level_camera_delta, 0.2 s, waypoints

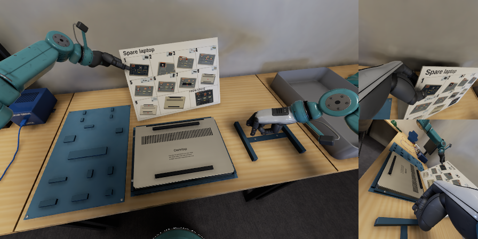R 265 433 293, -13 99 5, -93 -14 35, 0, tips 21 44 80, 17 48 124, 6 44 75. L -207 328 542, 90 42 -7, 16 -48 -86, 12, tips 15 -32 124, 20 -60 125, 4 -59 125. Base. Camera 528, 0 77 63, 100 0 0

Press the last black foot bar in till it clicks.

R500499500500501500500t500501501i500500500m500500500 L500500500501500500518t500509500i501489500m500490500 B500500500
